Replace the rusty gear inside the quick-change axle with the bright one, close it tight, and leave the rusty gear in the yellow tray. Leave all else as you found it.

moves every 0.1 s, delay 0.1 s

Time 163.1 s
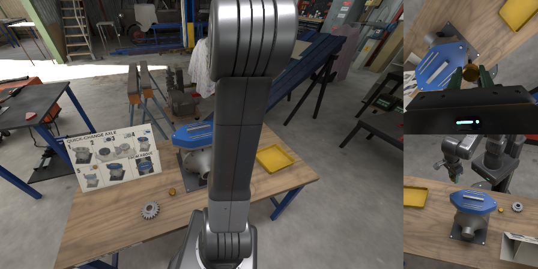C542 R531604390500600500591500459037e516510306

R512546461500519500500
R510554467499519500500
R509556471499519500500
R508557473500520500500
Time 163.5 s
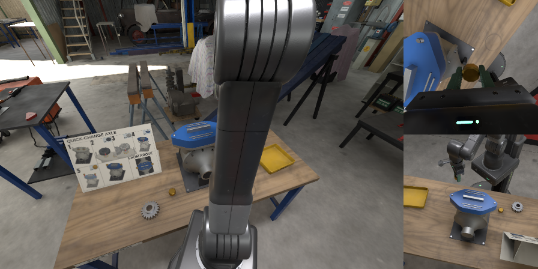C542 R536627376499600500575500434037e517510306

R508557474500520499500
R507558476500519499500
R507559478500519500500
R506559480500518500500
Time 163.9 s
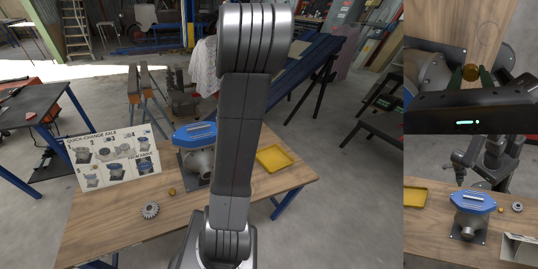C542 R539653365500600499552500415037e519515323

R505560482501517500500
R504561485501516500500
R503560489500514500500
R502553493500511499500
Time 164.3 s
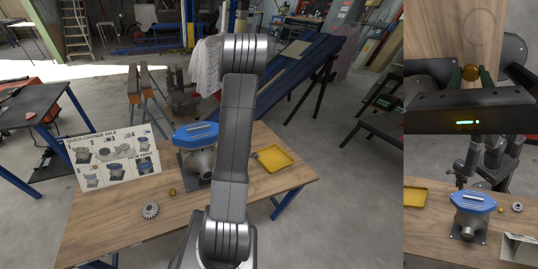C542 R541680359499600500530500405037e524531350

R501544496500509499500
R500531497
R500519499501501500519
R500508499
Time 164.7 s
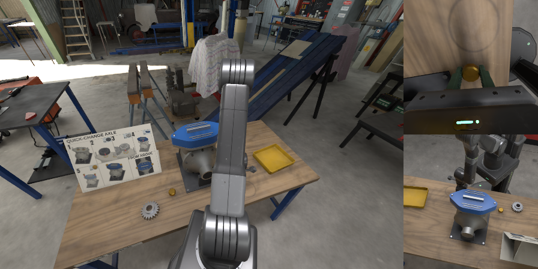C542 R541696358500600500522500403037e526546365

R500502500500500500500
hold
hold
R500500499
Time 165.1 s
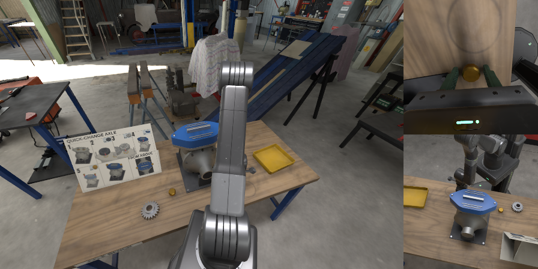C542 R541696358500600500522500403056e526547366

hold
hold
R500485499
R500468499500502500484
R499454500500513500500
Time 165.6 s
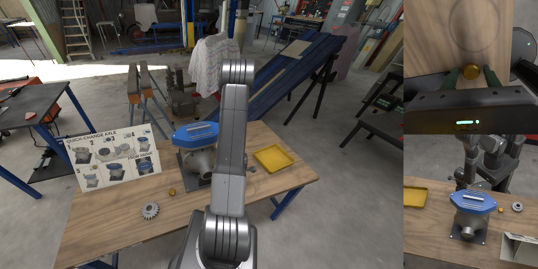C542 R541690358500600500521500402056e525540359

R497447501500525500500
R495444503500532500500
R494445504500535500500
R493449506500536500500
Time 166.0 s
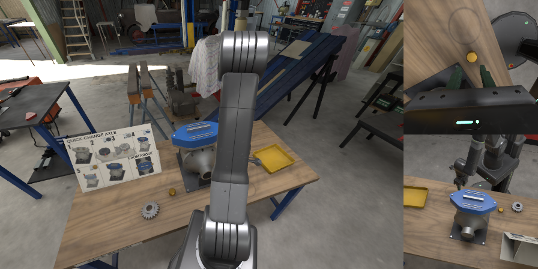C542 R539666359500600500478500403040e521521334

R492452507500537500500
R490455508499537501500
R490457508499537501500
R490459510500537500500
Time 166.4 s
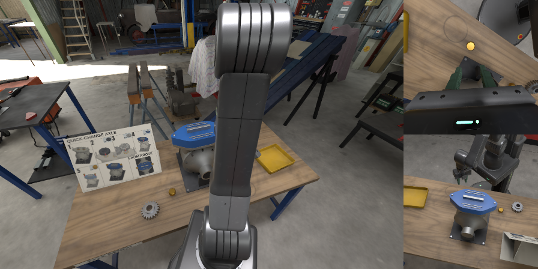C542 R536646363500600500429500429040e517512313

R489460510500536500500
R488462510500536500500
R487462511500536500500
R486463513500536501500
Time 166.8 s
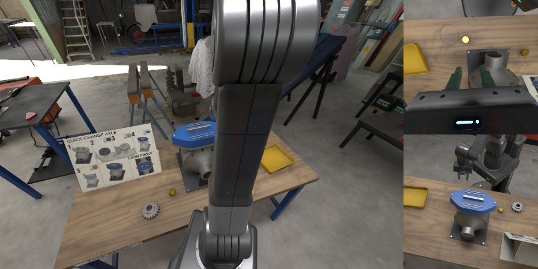C542 R530629367500600500403501476040e515509299

R484464514500536501500
R482466515499537500500
R480467518499537500500
R476471522500536500500
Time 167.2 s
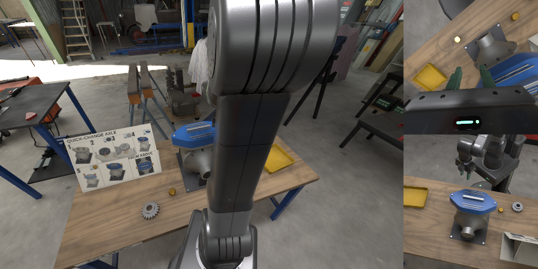C542 R523614374500600500405500531040e515509295

R472475524500536501500
R468483528500537501500
R464492532500536500500
R461502535500534500500
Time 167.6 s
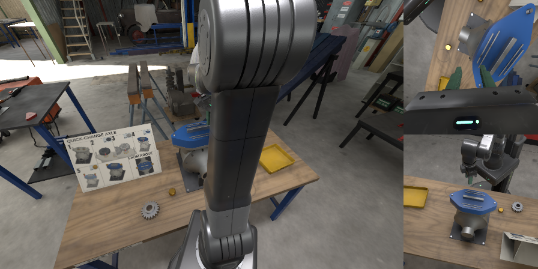C542 R509606387500600500435501576040e511510302

R463511533501532500500
R474519523501524501500
R487522511501515501500
R496515503501508501500
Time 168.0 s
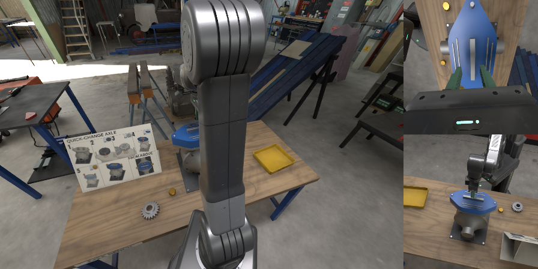C542 R497613397500600500467500594040e506513314

R499505500
R501500499500500500500
hold
hold
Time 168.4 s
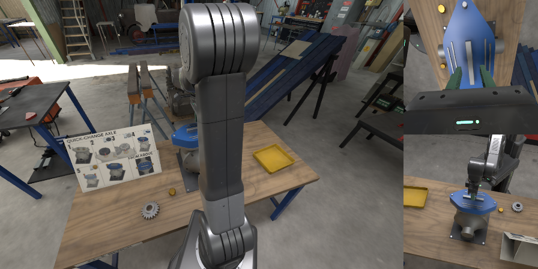C542 R497614397500600500469500595040e506513315

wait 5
R501509499
R501519499
R500521499
R500516499
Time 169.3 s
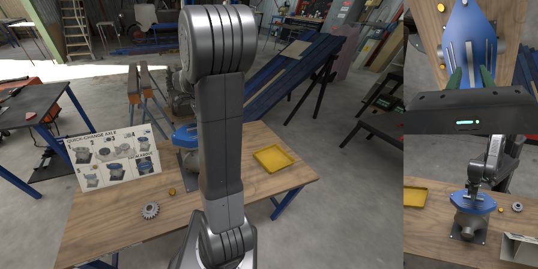C542 R497620397500600500469500595040e505514318

R500509499
hold
hold
R501499498500500500460
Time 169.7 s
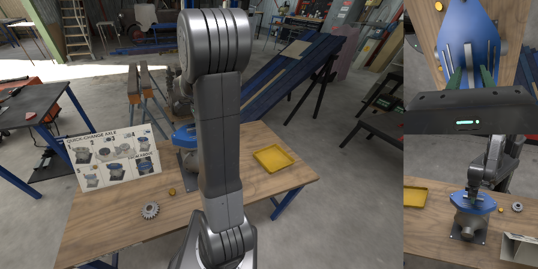C542 R497623397500600500469500595040e504515320

hold
hold
hold
hold
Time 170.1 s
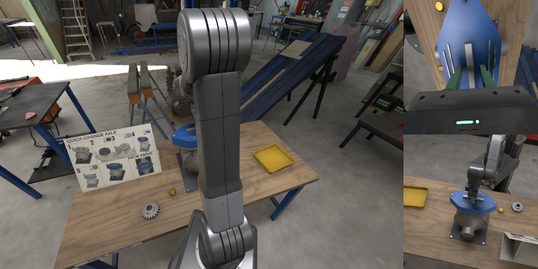C542 R497623397500600500469500595019e504515319

hold
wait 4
R500491499
R501482499
R501475499
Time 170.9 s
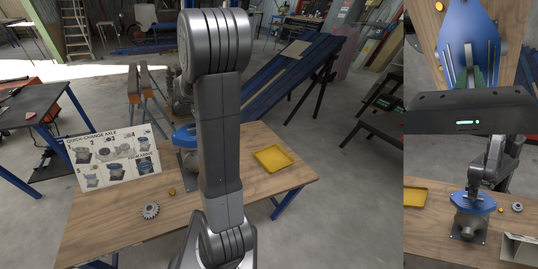C542 R497622397500600499469501595014e505514318

R501475499
R500473499
R500472499
R501472499
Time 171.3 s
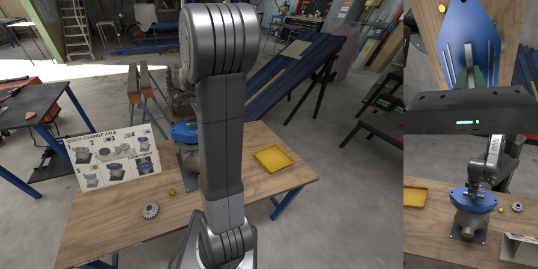C542 R497612397500600499469501595014e506513313

R503473499
R512472494501496500500
R523473489501492500500
R536479483500489500500
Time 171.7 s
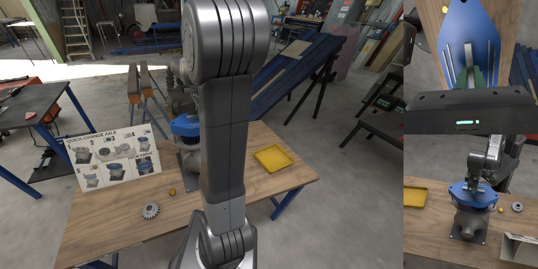C542 R500601395500600500464500593014e509511307

R544486481500487500500
R549492481500485500500
R550495484500484500500
R550499488500483500500
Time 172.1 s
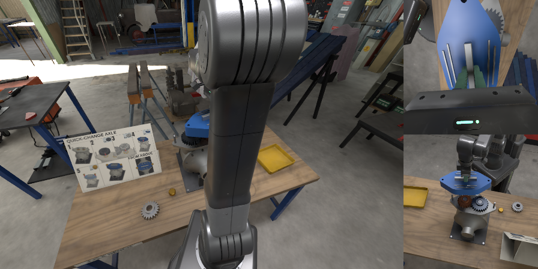C542 R519597388500600500445500583014e514509300

R548504492500483500500
R545511496500483499500
R542518499500483499500
R536524500500483500500
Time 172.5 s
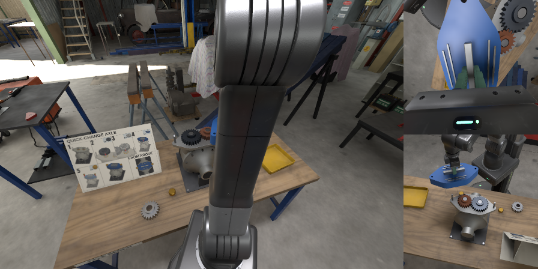C542 R539602386500600500425500566014e517510303

R531528501500483500500
R526532502500482499500
R521536502500482500500
R515539501500483500500
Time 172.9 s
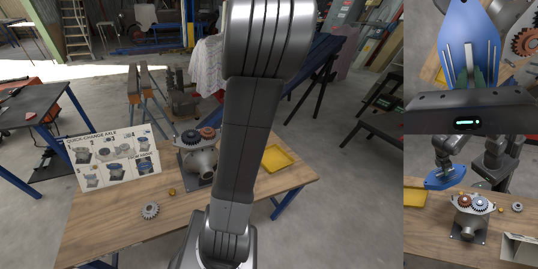C542 R552616387500600500409500542014e522512313

R513540501500483500500
R510541501499483500500
R509542501499483500500
R508544500500482500500
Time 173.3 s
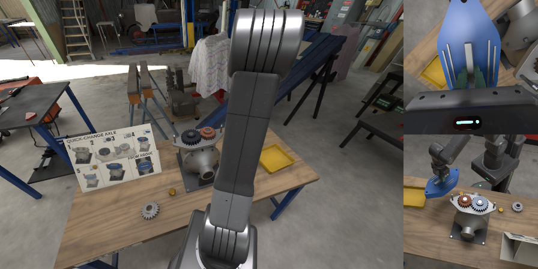C542 R558635388500600500401500517014e526517326

R507545500500482500500
R507547500500483500500
R506548500500484500500
R504548499499485500500
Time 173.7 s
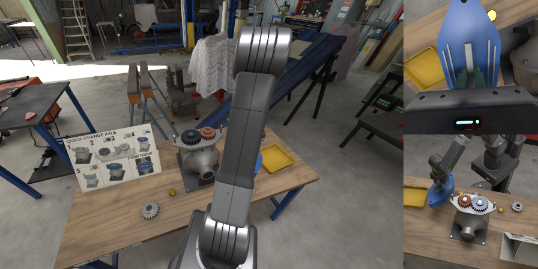C542 R561656388500600501401500490014e532526341

R502546499499487499500
R501540499500489500500
R500533499500492500500
R500523499500496500500
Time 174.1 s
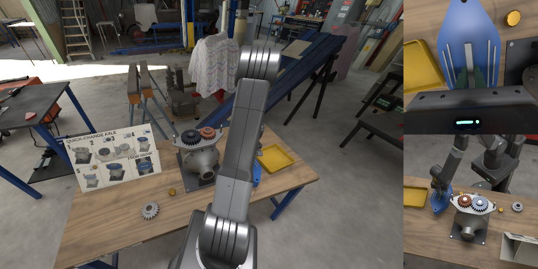C542 R563677388500600500404500471014e536538354

R499515499
R499508499
R500507499500500500526
R500503499
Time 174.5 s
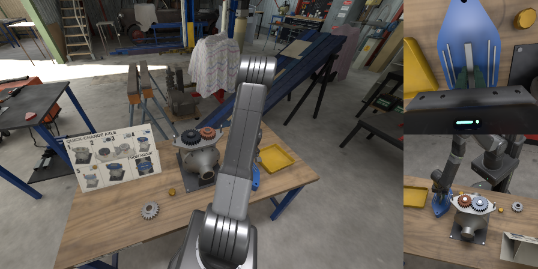C542 R563685388500600500405500469014e537542359

hold
hold
hold
hold
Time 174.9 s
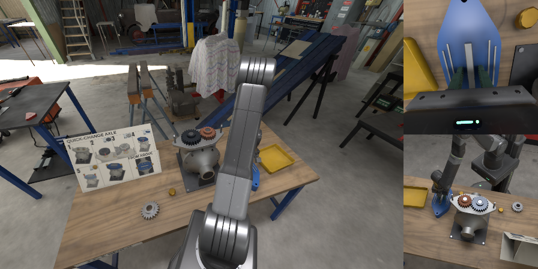C542 R563685388500600500405500469040e538542359

hold
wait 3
R498499499
hold
hold
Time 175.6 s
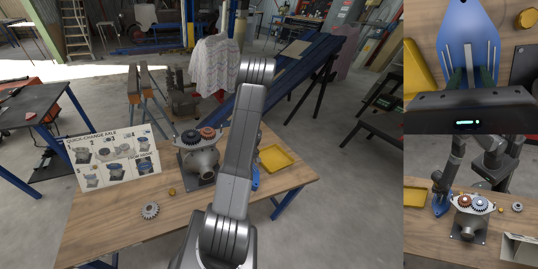C542 R562685388500600500405500469040e537542359

R500499500
hold
R500497499
R500485499
R500470499500501500540
R499456500500506500540
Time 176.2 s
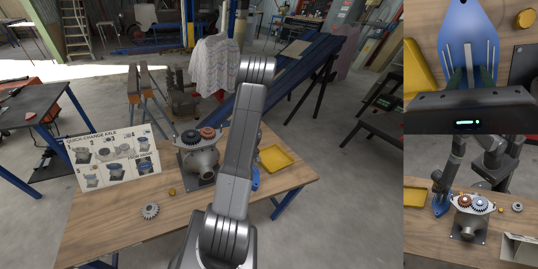C542 R562681388500600500405500469040e536538355

R498447500500511500540
R496442500500515500540
R494440500500517500540
R492440501500519500539
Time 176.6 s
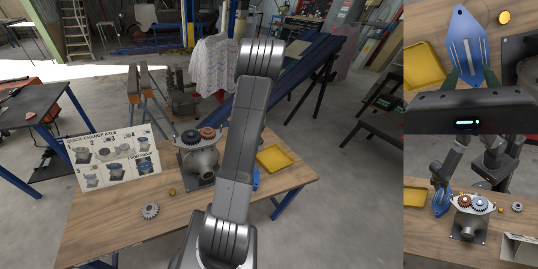C542 R561657389500600500401500486076e530524338

R490441502499520500500
R487442503499521500500
R482443503500522500500
R473448505500522500500
